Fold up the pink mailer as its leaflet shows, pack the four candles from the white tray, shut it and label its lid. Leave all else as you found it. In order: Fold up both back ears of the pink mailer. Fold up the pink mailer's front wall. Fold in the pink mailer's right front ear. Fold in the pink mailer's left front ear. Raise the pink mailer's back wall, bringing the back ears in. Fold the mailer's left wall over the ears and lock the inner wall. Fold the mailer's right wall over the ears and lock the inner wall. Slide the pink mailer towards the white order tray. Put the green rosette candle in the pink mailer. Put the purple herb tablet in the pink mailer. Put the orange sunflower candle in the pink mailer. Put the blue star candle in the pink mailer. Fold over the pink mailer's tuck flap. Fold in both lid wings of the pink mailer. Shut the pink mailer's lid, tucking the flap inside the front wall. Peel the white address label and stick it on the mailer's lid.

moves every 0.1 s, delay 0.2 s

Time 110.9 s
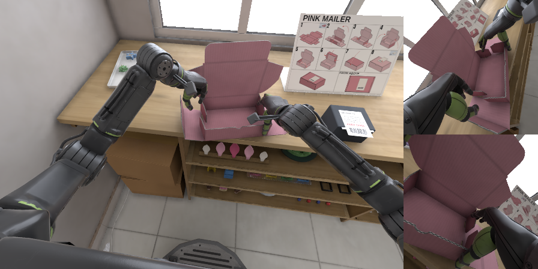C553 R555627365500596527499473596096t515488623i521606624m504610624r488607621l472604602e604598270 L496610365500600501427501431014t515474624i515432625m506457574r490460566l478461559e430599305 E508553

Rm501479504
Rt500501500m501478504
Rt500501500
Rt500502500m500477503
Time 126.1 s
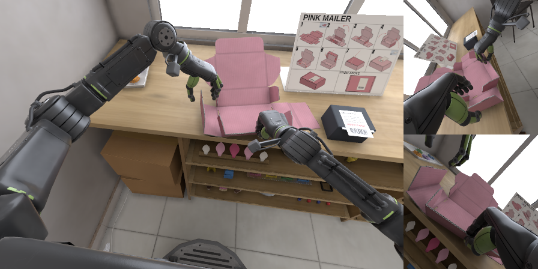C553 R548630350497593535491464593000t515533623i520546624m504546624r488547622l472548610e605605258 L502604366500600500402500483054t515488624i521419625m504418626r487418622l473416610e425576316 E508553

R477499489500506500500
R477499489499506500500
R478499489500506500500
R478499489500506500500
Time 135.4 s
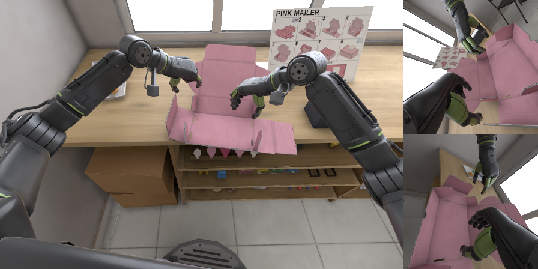C553 R534613358499600501414499551054t515512624i521581625m504581626r488582622l473583609e593587287 L489606380505592538402512483034t515488625i515422626m506456574r490460566l479461560e412581308 E508553

R488535503499485497500 L503504500504507503500t500491500i500507500
R489537501500488498500 L503504500504508503500t500500499i500505499
R492536500500491499500 L502504500504507503500t501494498i501512497m500500498r500500498l500500498
R496532500500495499500 L502504501504507503500t500499500i500503499m499500500r499500500l500500499
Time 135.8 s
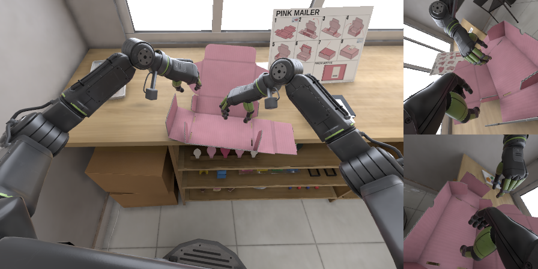C553 R529627360502600499404503529054t515512624i521581625m504581626r488582622l473583609e584589291 L491609381506590543400508496020t515478624i515431626m506456574r490460566l479461560e414581308 E508553

R499525499 L503504500504507502500t501491499i501507498m500500499r500500499l500500499
R500514499 L502502499502504501500t501485497i502512497m500500497r500500497l500500497
R500504499501500500500 L501500499t500500501i500498501m500500501r500500501l500500501
Rm500502500 Li498490503
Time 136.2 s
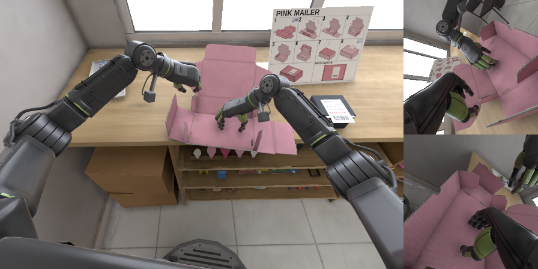C553 R527638361503600499403503524053t515512624i521580625m504580625r488582622l473583609e581592291 L491611381507588547400505505006t516470623i517441623m506457572r490460564l479461558e414582309 E508553

Ri500502500 Lr500500502l500500502
Li499495501
Rm500502500
R501504498
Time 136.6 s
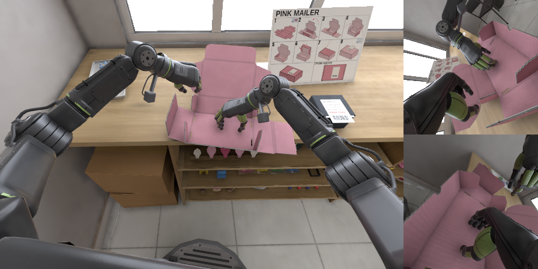C553 R527638361502600500403502524054t515512624i521580625m504581625r488582622l473583609e581592291 L491611382507588546400505505016t515475625i515432626m506457574r490460566l478461559e415582309 E508553

R501507498i501503501m500502501
R501510498
R502512498
R502514497
R502516497i500505501
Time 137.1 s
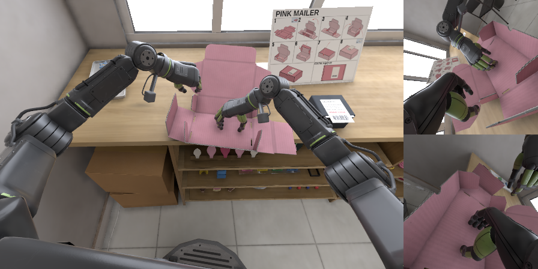C553 R527638362501600500403501524053t515512624i521579625m504581625r488582622l473583609e580592292 L491610382507588546400505505016t515475625i515432626m506457574r490460566l478461559e415582310 E508553

Rm499503501
Ri500506501
Ri500507501m499504501
hold
Ri500508501
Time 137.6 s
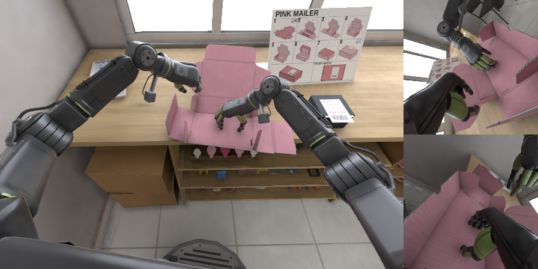C553 R527638362500600501403500524053t515512624i521579625m504580625r488582622l473583609e580592292 L491611382507588546400505505016t515475625i515432626m506457574r490460566l478461559e415582310 E508553

R502517497m499505501 L500504502
Ri500509501 L500513504
Rt500501501 L501519506500501500500
Ri500510501 L501520508
Rm500504501 L501520508
Ri500510501 L501520507500500501500
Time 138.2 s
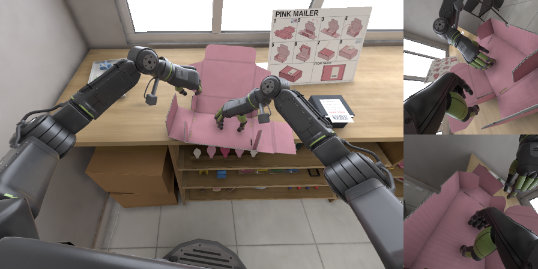C553 R527638363500600501403500524053t515513624i521579625m504581625r488582622l473583609e580592292 L492616384507588546400505505016t515475625i515432626m506457574r490460566l478461559e417584310 E508553

Rt501500500i500511501 L501515506
hold
L500501501
Rt500499499i500512500 Lt500493500i500506500
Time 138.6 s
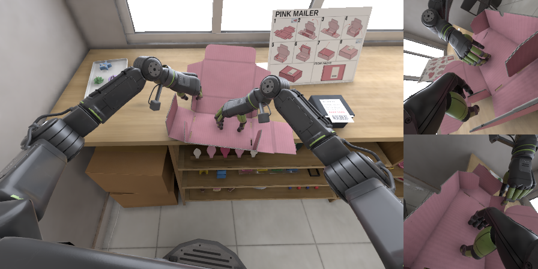C553 R527638363500600501403500524053t515513625i521579626m504582625r488582622l473583609e580592292 L492624387506588546400504506016t515475625i515432626m506457574r490460566l478461559e420586310 E508553

Rt500499500
Rt500499500i499512500m501502501 Lt500493500i501507500
Ri499513500 Lt500494500i501507500
Lt500495500i501507500
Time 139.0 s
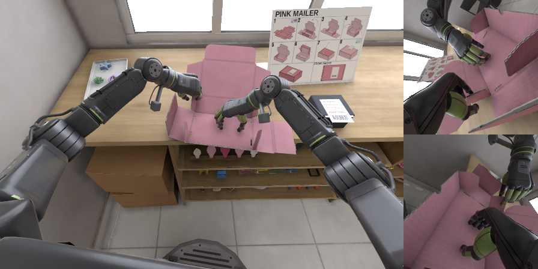C553 R527638363500600501403500524053t515513624i521580625m504583625r488582622l473583609e580592292 L492624387506588547400504505008t515469625i515437626m506457574r490460566l478461559e420586310 E508553

Rm501501501 Lt499495500i500507500
Rt500498500i499514500 Lt500494499i501507499
Lt500494500
Lt500499499
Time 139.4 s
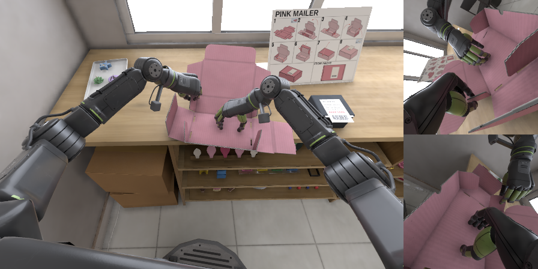C553 R527638363500600501403500524053t515513624i521580625m504583625r488582622l473583609e580592292 L492624387506588547400504505000t515463625i516445626m506457574r490460566l478461559e420586310 E508553

Rm501500501 Lt501493497i501509497m500500499r500500499l501500499
Ri499515500 L500500499t501486494i502516494m500500497r500500497l501500497
Ri498515500 L502500492t502482493i503519492
Ri498516500 L504501485m500500497r500500497l501500497
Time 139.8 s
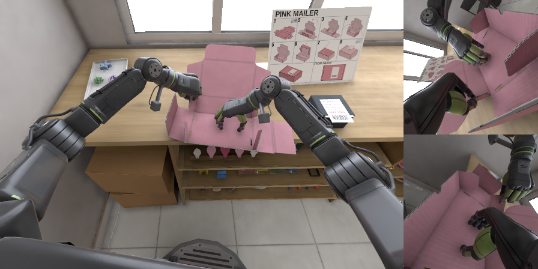C553 R527638363500600501403500524053t515513624i521580625m504582625r488582622l473583609e580592292 L492624387506588546400504505000t515462624i517447626m506457574r490460565l479461559e420586310 E508553

L504503482i503517493m500500497r500500497l501499498
Rm500500501 L504505481m500500497l501499498
Rm500499501 L503508481m500500497r500500497l500500498
L502510482e490504492
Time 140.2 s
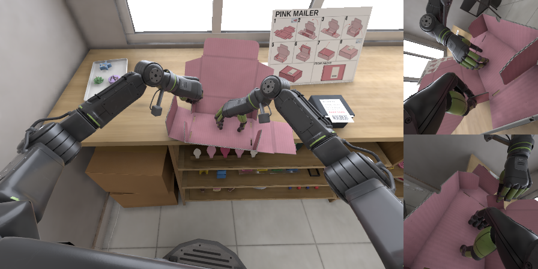C553 R527638363500600501403499524054t515513624i521581626m504582625r488582622l473583609e580592292 L494624380507588547400505505000t515461624i518448626m506456570r490460561l479460555e416588307 E508553

Rt500498500i499514499 L500512483m500500497r500499497l500500498e490504492
L500513485e492505492
Ri499514499 L500508491t503484494m500500497l500499498
Rt500501500i500507499 L500503496t504484494r499499499
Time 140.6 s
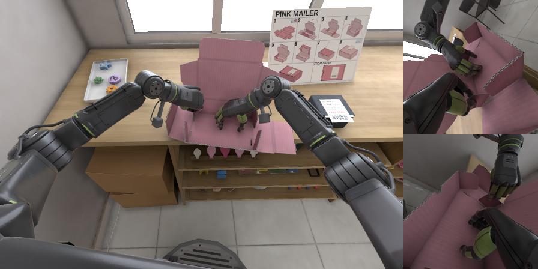C553 R527638363500600501403499524056t515512624i520583626m504582625r488582622l473583609e580592292 L494629373506588547400505505000t514460624i518448626m506456566r490460558l479460553e412590304 E508553

Rt500507500i501497500m500499500
Rt500511499i501493500m500498500 Lm500499499r500499499l500499499
Rt500516499i501488500m500497500 Lt505481492i502521490r500499499
L501504499t507471486i505530483r500498499l500499500
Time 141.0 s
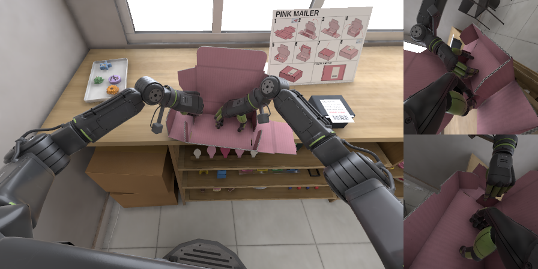C553 R527638362501600501403500524059t515510624i520589625m504580625r488582622l473583609e580592292 L494630371507588547400505505000t514460624i518448626m506456564r490459557l478459551e412591303 E508553

Rt501512499 L501507499t507470485i505531482
R505517496t501507500i500491501m499500501 L501509499
Rt501503500 L501511499t508470485i506530483
R505518496t501500500i501492500m500501500 L501513499
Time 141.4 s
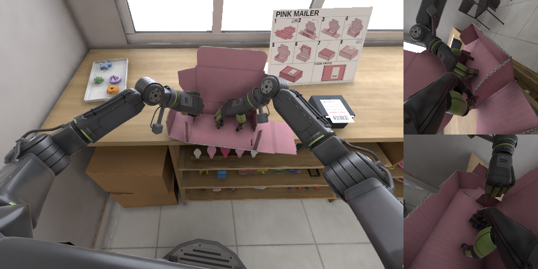C553 R527638363501600501403501524051t515517624i520588625m505579624r488582622l473583609e580592292 L494630371507588547400505505000t513460624i517449625m506455563r490457556l478458551e412591303 E508553

Rt501499500i501493500m500502500 L501514499
R505519497t501498500i501494500 Lt506470485i506531482
Rt501498501i501494501
Rt501498501i501495501m500502501
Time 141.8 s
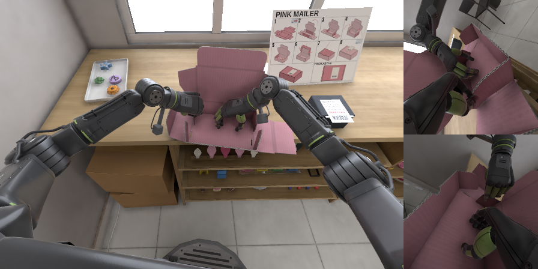C553 R527638363501600501403500524051t514517624i520587624m504579624r488582622l473583609e580592293 L495630372508587548400506505000t513460623i517449625m506455563r490457556l478458551e412591303 E508553

Rt501497501
R506517496m500502501l500501500
R508503494498504497500t500491501i501501501m500508501r500506501l500506499 L501515500
R509487493498507498500t501479501i501511501m500514501r500515501l499515496 L501516499
R507472494499508500500t500476499i501515500m500518501r500520500l499518494
R504462496500508501500t500481498m500519500l500512496
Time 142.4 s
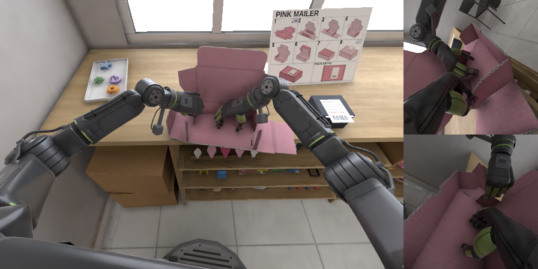C553 R528637361502600500404502528060t515511625i521587626m504585626r488585622l473587609e583593291 L495630371508587548400506505000t512460623i517449625m506455563r490457556l478458551e412591303 E508553

R504463496500509501500t500490498i500507499m500513499r500510499l501505497
R504466496500510501500i500505499r500505499l500502499
R506473494501513501500i500503499
R506481493502516502500
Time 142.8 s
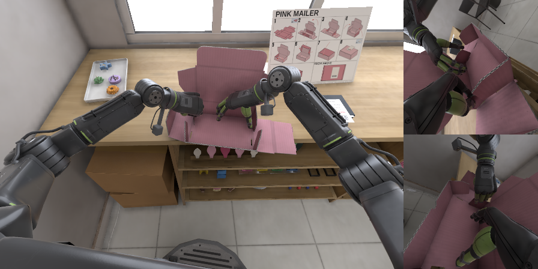C553 R530622359501600500409501540096t515488623i521604625m504605626r487605622l473601604e589590290 L495631371508587548400506505000t512460623i517449625m506455563r490457556l478458551e412591302 E508553

R507490491502519502500r500501500l500502499 L501515499
R508496490503521502500
R508500489503522502500
R507501489503522502500
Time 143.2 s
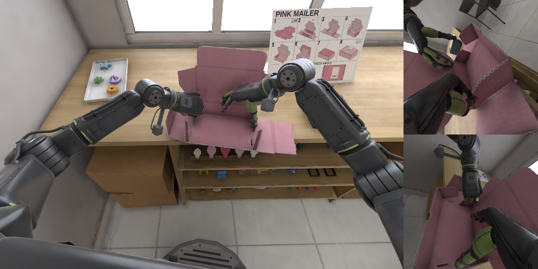C553 R532615355499600503422497563096t515488623i521604625m504606625r487607621l472604602e596592284 L495631371508587548400506505000t512460623i517449625m506455563r490457556l478458551e412591303 E508553

R507501490503523502500
R507501490503523502500
R507501489503523502500
R508501489503523501500
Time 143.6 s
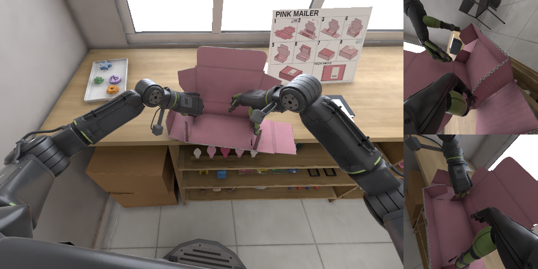C553 R535615351498600509448491585096t515488623i521604625m504606625r487607622l472605602e599598276 L494631371508587548400506505000t512460623i517449625m506455563r490457556l478458551e412591303 E508553

R508501490503523501500
R507502490503523502500
R506502489503523502500
R506502490503522501500
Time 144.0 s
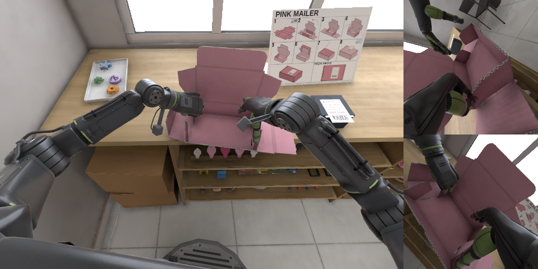C553 R538615346500599515481485597096t515488623i521604625m504606625r487607622l472605602e597603272 L494631371508587548400506505000t512460623i517449625m506455563r490457556l478458551e412591303 E508553

R506504492503519501500
R505507494502516501500e493508496
R504512498501511501500
R503514502501506500500
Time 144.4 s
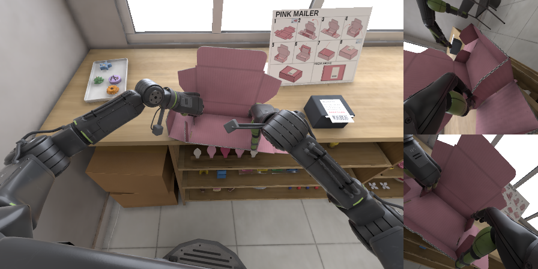C553 R541616342503598519512480597096t515488623i521604625m504606625r487607622l472605602e593608269 L495631371508587548400506505000t512460623i517449625m506455563r490457556l478458551e412591303 E508553

R503513507500503500500
R503509511
R502505514
R503502515
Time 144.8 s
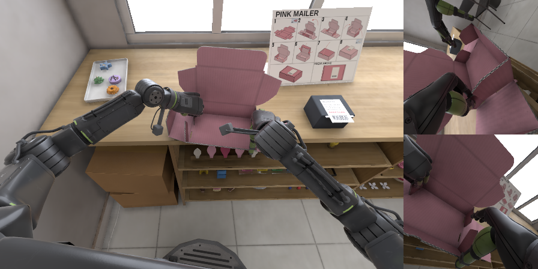C553 R542622343504598520521480596096t515488623i521604625m504606625r487607622l472605602e591610268 L495631371508587548400506505000t512460623i517449625m506455563r490457556l478458551e412591303 E508553

R504502516
R504503516t501506502
R502501510t501505502 L500516499
Rt501505501
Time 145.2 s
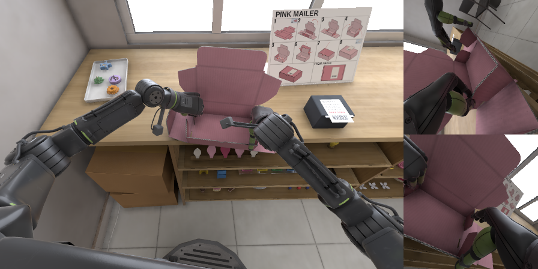C553 R543623349504598519521480596096t514485622i521604625m504606625r487607622l472605602e590609271 L495631371508587548400506505000t512460623i517449625m506455563r490457556l478458551e412592303 E508553

Rt501504501
hold
hold
hold
